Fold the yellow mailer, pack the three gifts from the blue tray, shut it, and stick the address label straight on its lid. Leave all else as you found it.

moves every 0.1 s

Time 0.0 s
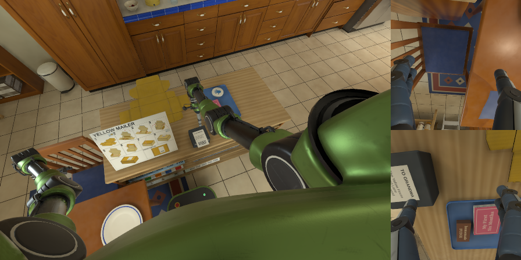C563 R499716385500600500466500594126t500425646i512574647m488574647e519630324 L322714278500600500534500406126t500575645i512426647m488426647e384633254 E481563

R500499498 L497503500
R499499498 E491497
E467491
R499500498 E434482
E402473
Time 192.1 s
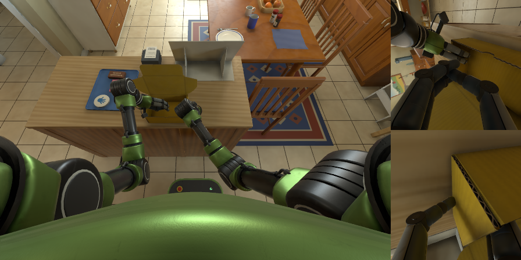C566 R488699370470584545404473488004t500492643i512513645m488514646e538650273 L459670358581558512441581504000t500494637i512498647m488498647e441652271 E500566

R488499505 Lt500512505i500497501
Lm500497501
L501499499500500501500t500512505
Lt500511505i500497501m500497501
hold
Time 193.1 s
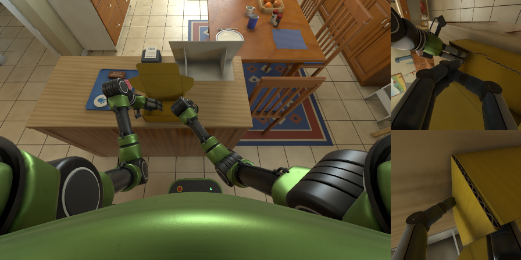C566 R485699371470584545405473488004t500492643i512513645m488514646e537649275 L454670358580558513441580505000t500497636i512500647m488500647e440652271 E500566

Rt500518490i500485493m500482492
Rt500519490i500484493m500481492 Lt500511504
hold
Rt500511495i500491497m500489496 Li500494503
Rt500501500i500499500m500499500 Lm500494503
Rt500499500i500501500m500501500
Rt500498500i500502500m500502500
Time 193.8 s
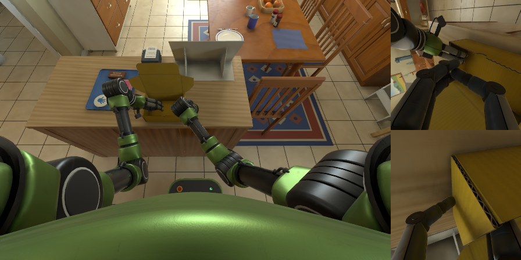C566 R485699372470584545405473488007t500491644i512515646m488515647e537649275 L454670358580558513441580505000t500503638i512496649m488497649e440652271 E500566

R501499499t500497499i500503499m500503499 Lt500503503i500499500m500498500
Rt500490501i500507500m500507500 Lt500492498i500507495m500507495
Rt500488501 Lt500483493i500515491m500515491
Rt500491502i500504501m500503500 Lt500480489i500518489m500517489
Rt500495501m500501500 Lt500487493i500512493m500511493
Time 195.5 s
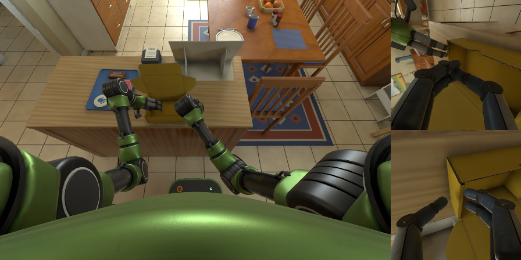C566 R491682363470584545405472488027t500478645i512522646m488522646e541652269 L454670358580558513441580505000t500500639i512499646m488499646e440652271 E500566

R501497498 Lt500500501i500501500m500501500
Lt500505503i500497502m500497502
Lt500505502
R511498496 L502496495502497502500t500508503i500494502m500494502
R531496491 L504490489506493506500t500526506i500473506m500473506
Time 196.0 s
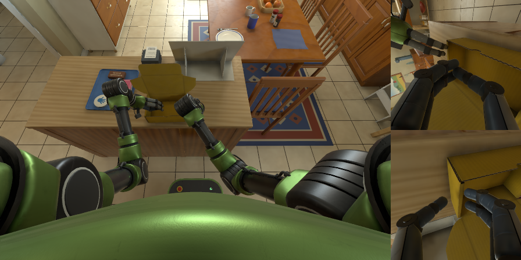C566 R492681362470584545405472488027t500478645i512522646m488522646e542652268 L454670357580559514440580505000t500505642i512496648m488496648e440652270 E500566

R551494486 L506484483509488509500t500552505i500454505m500454505
R562493482 L507480479511486511500t500549502i500445499m500445499
R565492481 L507479478512485511500t500539497i500461495m500461495
R565492481 L507479479512485511500t500521497i500477494m500478494
R564493482 L506479480512485511500t500510498i500491496m500491496
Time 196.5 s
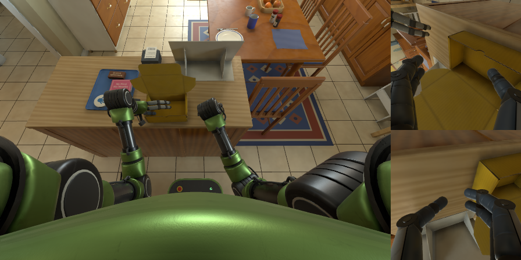C566 R517678356469584545405472487027t500478645i512522646m488522646e553655256 L456662351564566538427569503112t500566646i512436649m488436649e445655255 E500566

R564493482 L506480480512485511500
R564493483 L505483482510487509500
R564493482 L503489488t500499501i500500499m500500499
R564493482 L501494495503497502500
R564493482
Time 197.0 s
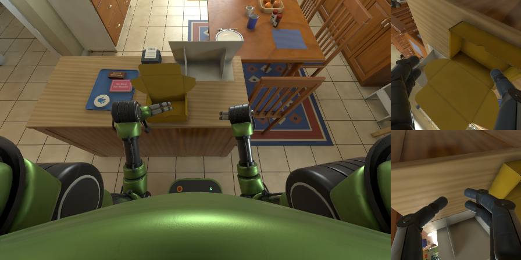C566 R545675349469584544405472487027t500478645i512522646m488522646e557655243 L457656345549567556420560499118t500568646i512433647m488433647e446655243 E500566

R564493482 L500500500
R564493482
R564492482
R564492481
R564492481
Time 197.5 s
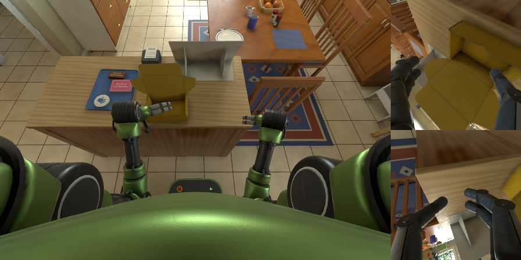C566 R573672341469584544405472487027t500478645i512522646m488522646e553655238 L457656345549567556420560499117t500568646i512433647m488433647e446655242 E500566

R564492482
R564493482
R564493482
R564493482
R564492481
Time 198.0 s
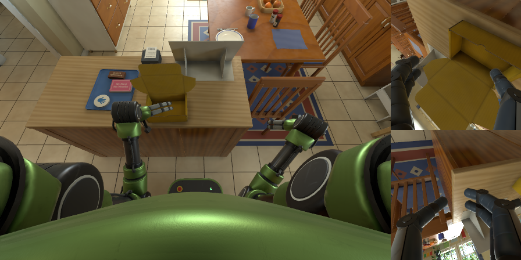C566 R601669334469584545405472487027t500478645i512522646m488522646e554655246 L457656345549567556420560499117t500568646i512433647m488433647e446655242 E500566

R554493484
R533495489
R514498495500500500500
hold
hold
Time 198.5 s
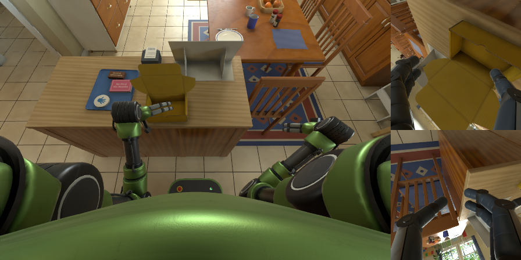C566 R615668330469584545405472487027t500478645i512522646m488522646e559655252 L457656345549567556420560499117t500568646i512433647m488433647e446655242 E500566

hold
hold
hold
R498500499
hold
hold
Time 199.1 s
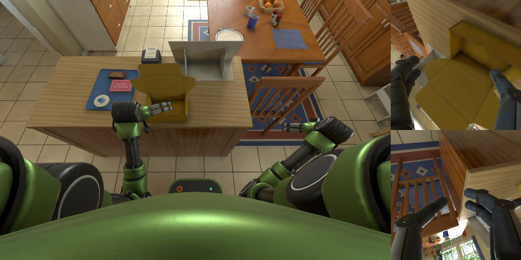C566 R615668330469584545405472487027t500478645i512522646m488522646e559655251 L457656345549567556420560499117t500568646i512433647m488433647e446655242 E500566

hold
hold
B500501500
B502507500
B505515500
B507523499
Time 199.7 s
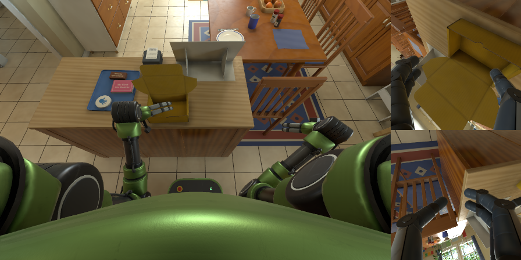C566 R614668330469584545405471487027t500477645i512522646m488522646e558656252 L456656345549567556419559499117t500568646i512433647m488433647e445655242 E500566

B509531499
B511538500
B513545500
B515551499
B517555499
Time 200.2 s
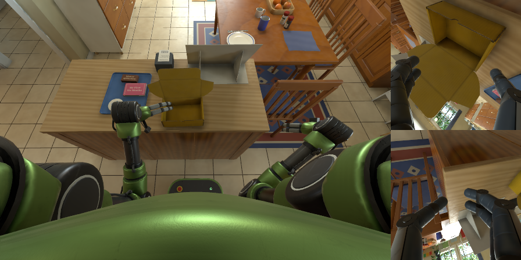C566 R615668330469584545405472487027t500477645i512522646m488522646e561656251 L457656345549567556420560499117t500568646i512433647m488433647e448655242 E500566

B518559499
B518563499
B519566499
B520567500
B520567500
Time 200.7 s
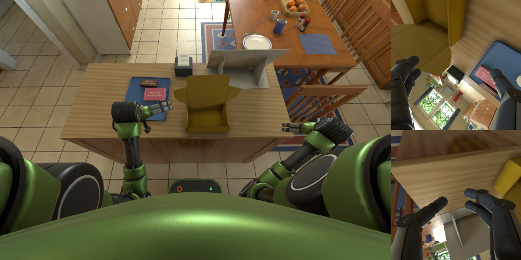C566 R615668330469584545405472487027t500477645i512522646m488522646e562655250 L457656345549567556420560499117t500568646i512433647m488433647e450655241 E500566

B519566499
B519564499
B518561499
B517558499
B516553499
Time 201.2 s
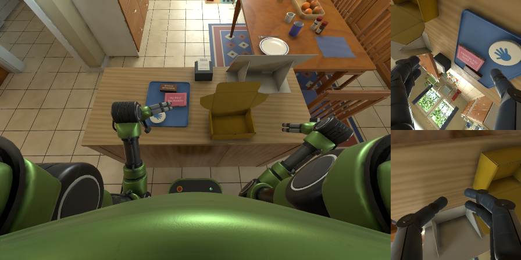C566 R615668330469584545405472487027t500478645i512522646m488522646e562655250 L457656345549567556420560499117t500568646i512433647m488433647e449655241 E500566

B514547500
B512541500
B510535499
B508527499
B506519500
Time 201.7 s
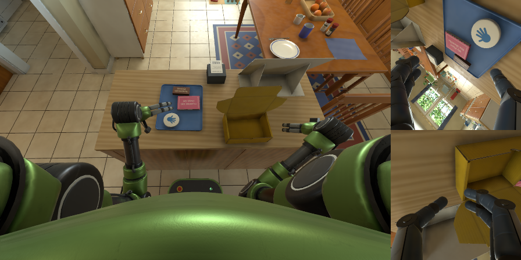C566 R616667330470584545405472487027t500478645i512522646m488522646e561655251 L458656345549567556420560499117t500568646i512433647m488433647e448655241 E500566

B503511500
hold
hold
hold
hold
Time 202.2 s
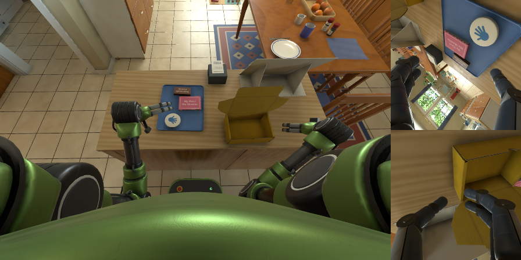C566 R615668330469584545405472487027t500477645i512522646m488522646e558656252 L457656345549567556420560499117t500568646i512433647m488433647e445655242 E500566

hold
hold
hold
hold
hold
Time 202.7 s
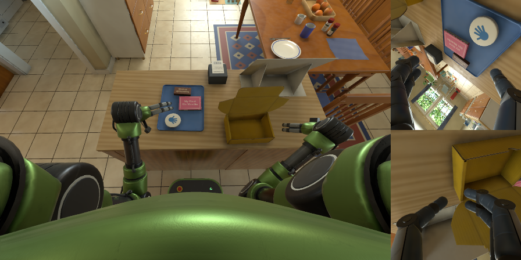C566 R615668330469584545405472487027t500478645i512522646m488522646e559655251 L457656345549567556420560499117t500568646i512433647m488433647e446655242 E500566

E494499
E473496
E442491
E412487
E395485
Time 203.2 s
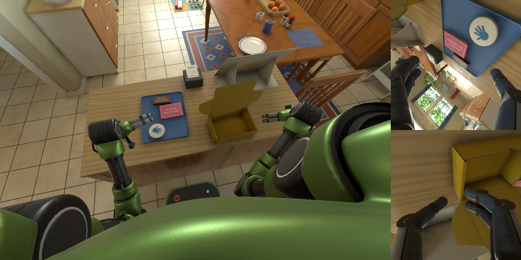C563 R587668355459584535411472464027t500478645i512522646m488522646e553656265 L431657330533567566423560479117t500568646i512433647m488433647e446656227 E485564

E399485
E423489
hold
hold
hold
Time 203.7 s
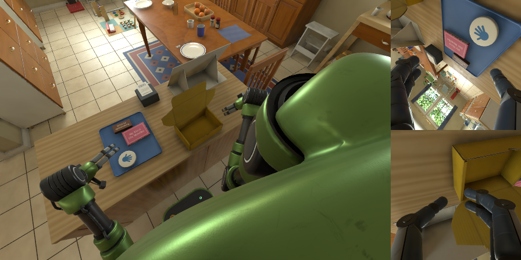C561 R545669376450584520428472437027t500478645i512522646m488522646e541657279 L405657301510567574434560455117t500568646i512433647m488433647e452657209 E466561

hold
hold
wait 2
L501503508499507503500
L503507516497514507500
L504510523496519509500
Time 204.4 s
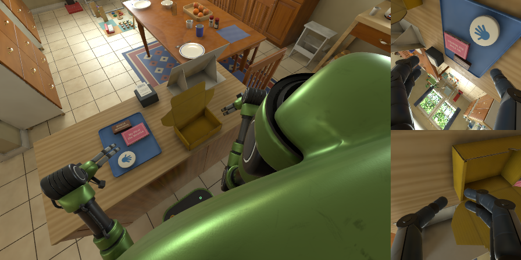C561 R544669376450584520428472437027t500477645i512522646m488522646e541657279 L405658304513568572429557459117t500568646i512433647m488433647e451657211 E466561

L504510524496520510500
L504510524496520510500
L504509524496520510500
L505510524496520510500
L504510524496520510500
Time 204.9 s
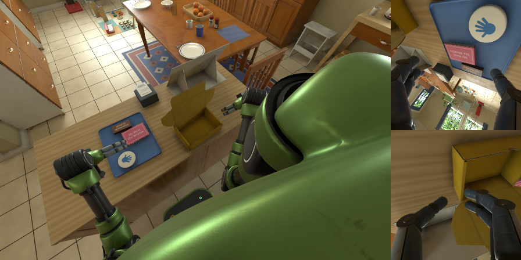C561 R544669376450584520428472437027t500478645i512522646m488522646e541657279 L407663314523576561412543480117t500568646i512433647m488433647e446657219 E466561

L505510524496520510500
L504510524496520510500
L505510525496520510500
L504510525496520510500
L505510524496520510500
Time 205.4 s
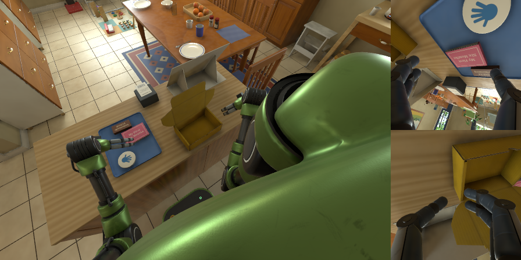C561 R544669376450584520428472437027t500478645i512522646m488522646e541657279 L409668325528583548404528506117t500568646i512433647m488433647e442655227 E466561

L504509524496520510500
L505509524496520510500
L505510524496520510500
L505510524497521510500
L505510525497521509500
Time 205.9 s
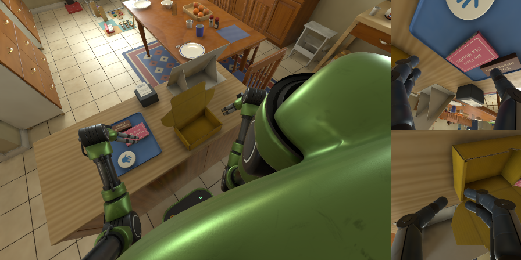C561 R544669376450584520428472437027t500478645i512522646m488522646e541657279 L411673336527590533407515535117t500568646i512433647m488433647e440653237 E466561

L505510524496520509500
L505510524496520510500
L505510524496520510500
L506510524497520510500
L505509524497520510500
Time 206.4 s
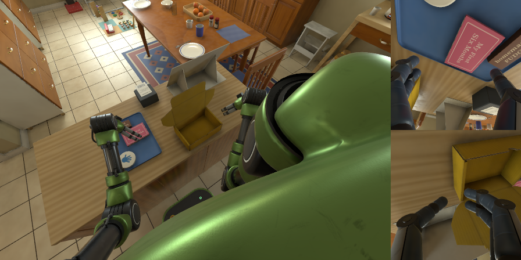C561 R544669376450584520428472437027t500477645i512522646m488522646e541657279 L413678347522596519421506561118t500568646i512433647m488433647e439650247 E466561

L505509524497520510500
L505510524496520510500
L505510523496519509500
L504506516498513506500
hold
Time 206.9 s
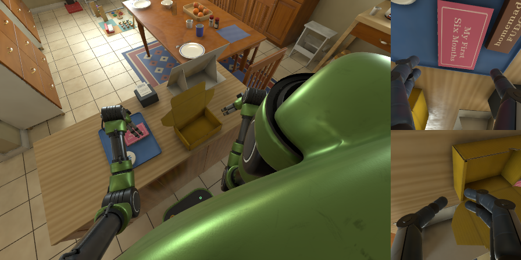C561 R544669376450584520428472437027t500478645i512522646m488522646e541657279 L414682357512599508441501581118t500568646i512433647m488433647e438646256 E466561

L500500500500502501500
hold
hold
L500499499 E502500
E518500
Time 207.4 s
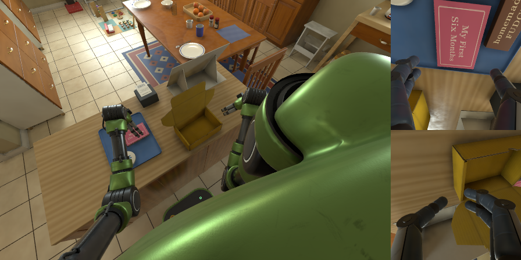C561 R544669376450584520428472437027t500477645i512522646m488522646e541657279 L415683358512599508443500582118t500568646i512433647m488433647e438645257 E466561

E545500
E571501
E581501
E567501
hold
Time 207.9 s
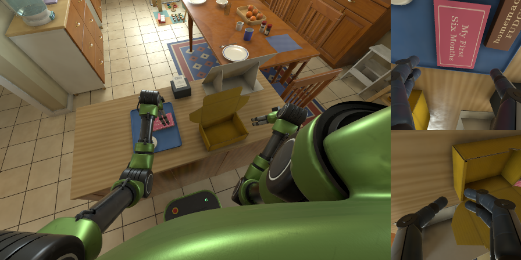C561 R587669355459584535412472463027t500478645i512522646m488522646e553657264 L458682379513599504472500596118t500568646i512433647m488433647e448645276 E485561

hold
hold
hold
hold
hold
hold
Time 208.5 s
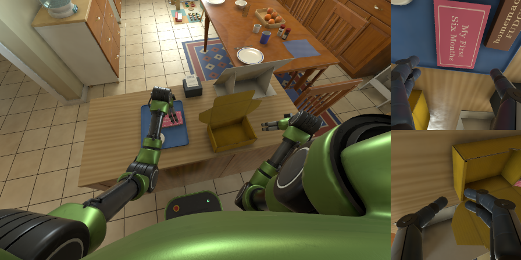C561 R594669349461584538409472469027t500478645i512522646m488522646e554657261 L467683381514599503478500597118t500568646i512433647m488433647e451645279 E488561

L500517500
L501533500
L501542500
L500539499
L500531499
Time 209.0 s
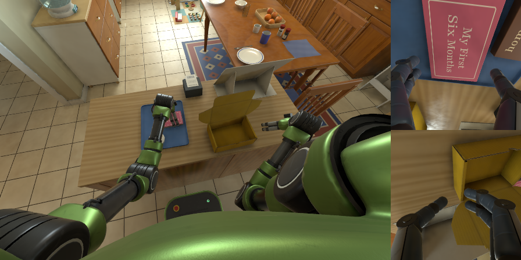C561 R594669349461584538409472469027t500478645i512522646m488522646e554657261 L467696382514599502478501597118t500568646i512433647m488433647e451646278 E488561

L499524498
L499514499
hold
L500501499
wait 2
Lt500496500i500505500m500505500
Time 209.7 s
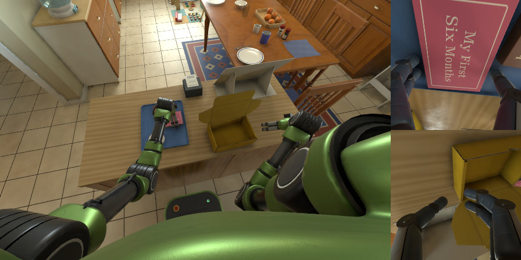C561 R594669349461584538409472469027t500478645i512522646m488522646e554657261 L467701382514599502478501597117t500568646i512433647m488433647e451646278 E488561

hold
L499500499501500500500t500496500i500506500m500504500
Lt500496500i500506501m500504500
Li500507501m500504500
Lt500497500i500507501m500504500
Lt500497500i500507501m500504500
Lt500497500i500507501m500505500
Lt500501500i500507501m500505500
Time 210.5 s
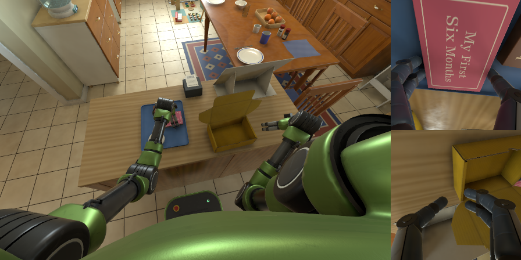C561 R594669350461584538409472468027t500477645i512522646m488522646e554657261 L467701382514599502478501597102t500561646i512438646m488444646e451646278 E488561

Li500507501m500500499
Li500507501m500499500
Lt500501500i500507501
Li500507501
Li500503501m500501500
Lt500493501i500508502m500507501
Lt500484501i500515502m500513501
Lt500478501i500520502m500517501
Lt500481501i500520502m500517501
Lt500481500i500518501m500523500
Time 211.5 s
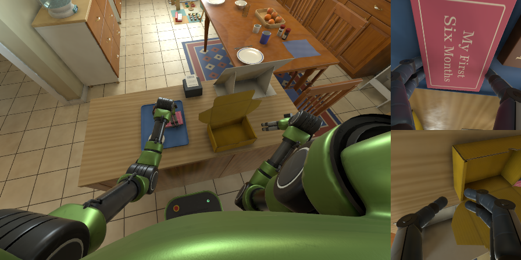C561 R594669350461584538409472469027t500478645i512522646m488522646e554657261 L467701382514599502478501597095t500555646i512443647m488444647e451646278 E488561

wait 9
L500495500
L500485500
L500476500
L499470499i500514501
L506471488
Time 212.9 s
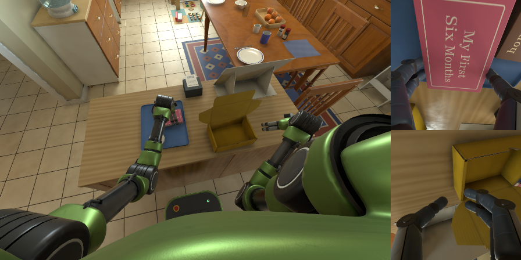C561 R594669349461584538409472469027t500478645i512522646m488522646e554657261 L467695382514599503478500597094t500556646i512445647m488445647e451646277 E488561

L517475469
L527480452
L532482444
L534482442
L535482443499499500500
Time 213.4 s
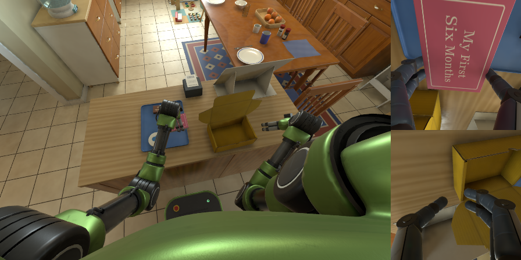C561 R594669349461584538409472468027t500477645i512522646m488522646e554657261 L478686364514599504478499597094t500556646i512445647m488445647e452652264 E488561

L537481445
L540479448
L543477451
L546476455
L551477462
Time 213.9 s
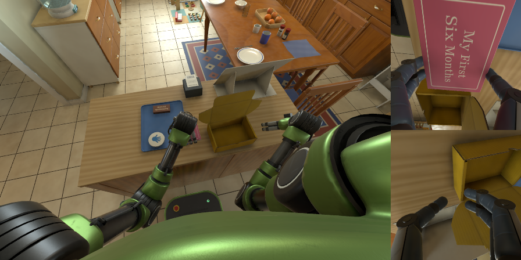C561 R594669350461584538409472469027t500478645i512522646m488522646e554657261 L496677342513599504477500597094t500556646i512445647m488445647e454654253 E488561

L557480472500499500500
L562485486
L564492501
L564498514
L563503522
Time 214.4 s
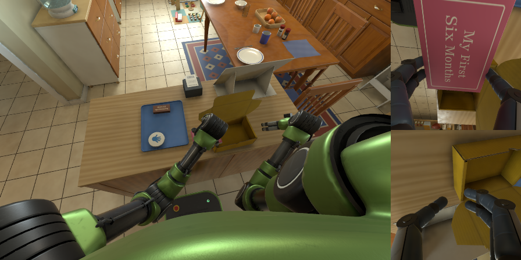C561 R594669350461584538409472469027t500478645i512522646m488522646e554657261 L523672338513599504476500597094t500556646i512445647m488445647e467651260 E488561

R499499499 L562505526
L561505528500499499500
L560505528
L561505528
L549504523
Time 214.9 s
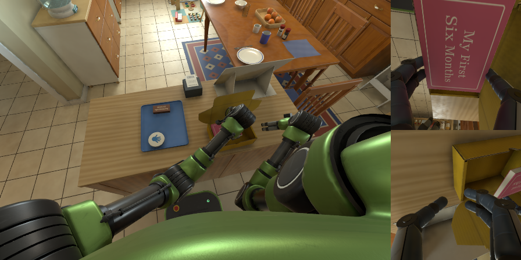C561 R594669350461584538409472469027t500478645i512522646m488522646e554657261 L550675350513599503475501597094t500556646i512445647m488445647e486638273 E488561

L529501513
L510499505
hold
hold
L499499499
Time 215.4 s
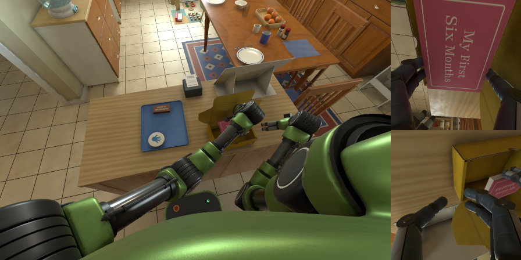C561 R593669349461584538409472469027t500478645i512522646m488522646e554657261 L557675354514599503475500597094t500556646i512445647m488445647e491632277 E488561

L500507499
L499520498
L498533497
L498540497
L499542497
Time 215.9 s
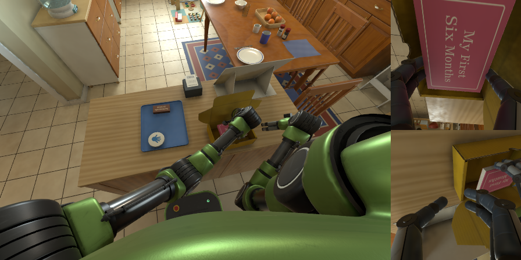C561 R593669349461584538409472469027t500477645i512522646m488522646e554657261 L557685354514599503475500597094t500556646i512445647m488445647e490633276 E488561

L499542498
L499537499
L499529499
L499518499
hold
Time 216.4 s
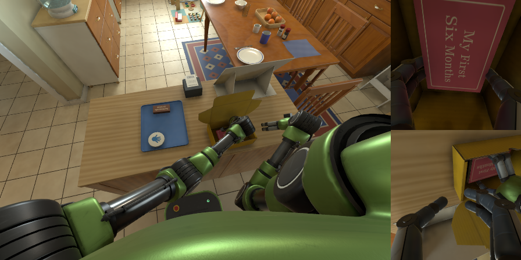C561 R593669349461584538409472469027t500477645i512522646m488522646e554657261 L557700353514599503475500597094t500556646i512445647m488445647e490633277 E488561

hold
Lt500479500i500513500
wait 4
L498499499
hold
hold
hold
Lt500485501i500510501m500516501
Lt500495500i500503500m500506500
Lt500501500i500499500m500499500
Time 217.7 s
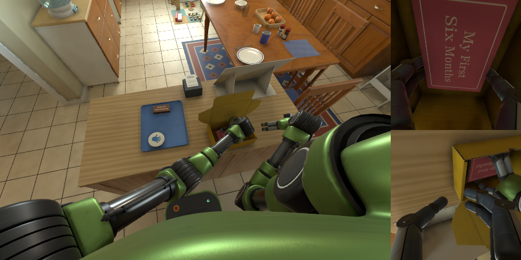C561 R593669350461584538409472469027t500478645i512522646m488522646e554657261 L557701354514599503475500597096t500557646i512444646m488444647e490633277 E488561

Lt500502500i500498500m500498500
Lt500503500i500497500m500497500
Lt500503500i500496500m500496500
Lt500503500
Li500497500
hold
Li500499500m500499500
L499497499
